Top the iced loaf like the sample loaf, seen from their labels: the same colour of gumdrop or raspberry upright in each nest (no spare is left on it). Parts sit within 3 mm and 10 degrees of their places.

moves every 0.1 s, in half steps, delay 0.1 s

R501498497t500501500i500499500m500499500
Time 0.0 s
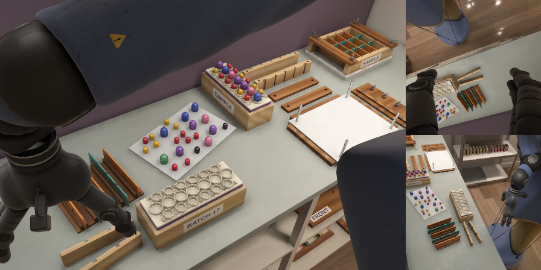C544 R448632331500600500402500482152t500408677i515590678m485590678e557514356

R502506503500498500500t500509500i500491500m500491500
R504518514500494500500t500512500i500488500m500488500
R504530528500490500500t500511499i500489499m500489499
R506538538501488502500t500508499i500490499m500490499
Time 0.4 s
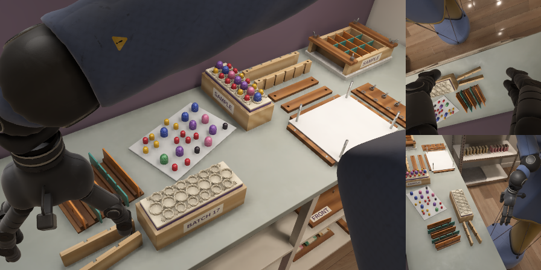C544 R449635334500600500402500479139t500418677i515580679m485580679e557515357

R508544542501484502500t500507500i500489500m500489500
R508544542500484500500t500506500i500488500m500488500e499512519
R508542542500484500500t500506500i500488500m500488500
R509542543502482499500t500507500i500488500m500488500
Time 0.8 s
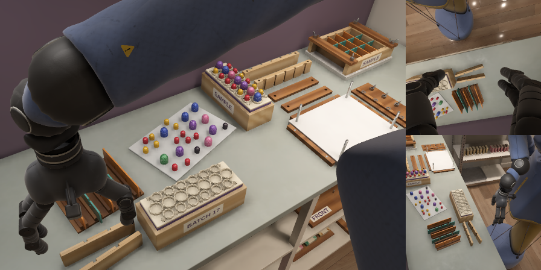C544 R450645344500600500405500468116t500427677i515566678m485566678e557518362

R509540548503480501500t500508500i500488500m500488500
R507538549501480502500t500508500i500488500m500488500
R507536549500482500500t500509500i500488500m500488500e499510519
R510536550500482500500t500509500i500488500m500488500e496508514
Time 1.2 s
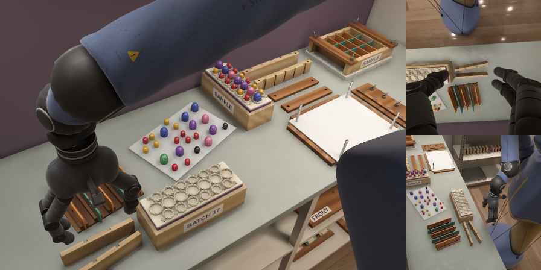C544 R452653353500600500411500455096t500435677i515554678m485554678e557521367

R510534550503480501500t500510500i500488500m500488500
R508532551503478501500t500510500i500488500m500488500
R509530552500478500500t500510500i500488500m500488500
R509528555500478500500t500512500i500488500m500488500
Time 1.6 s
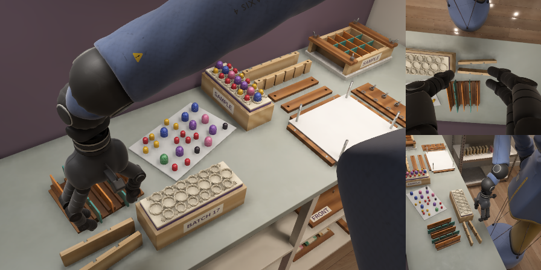C544 R454661365500600500419500442070t500447677i515540678m485540678e557523370

R510524557503480501500t500512500i500488500m500488500e500508512
R511522556503480501500t500512500i500488500m500488500e500506507
R511518556500478500500t500512500i500495500m500495500e501508509
R511516559500476500500t500512500i500495500m500495500
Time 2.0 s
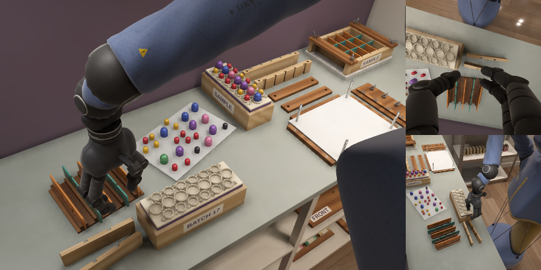C544 R456668379500600500431500428039t500462677i515524678m485524678e557525373

R510514561503478501500t500513500i500497500m500497500
R510512561503478501500t500501500i500498500m500498500
R510510561500478500500t500508497i500492498m500492498e498506508
R510506561500478500500t500505500i500499500m500499500
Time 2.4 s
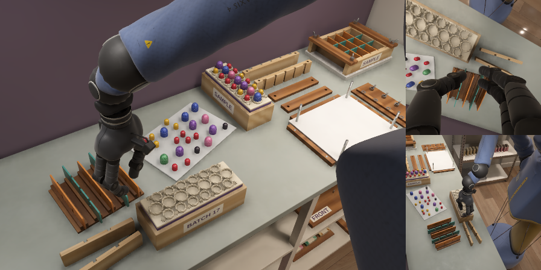C544 R459671393500600499445500417025t500473677i515521678m485521678e557527376

R512504560503478501500t500509498i500495498m500495498
R512504560503478501500t500514496i500491497m500491497e508520530
R510504561502478499500t500501500i500501500m500501500e509526536
R511504563500478500500t500496502i500505502m500505502e505524532
